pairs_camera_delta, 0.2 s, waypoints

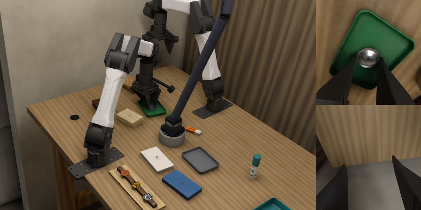R 27 -240 1910, -8 83 56, -77 31 -57, 75. L -26 2 1724, -6 84 54, -72 34 -61, 37. Camera 946, 7 -84 -54

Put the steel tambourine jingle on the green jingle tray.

R: position x=+0 y=+0 z=+0 | L: position x=+0 y=+1 z=+0 rotation rx=-0.1 ry=+0.5 rz=+0.0 grip=+15
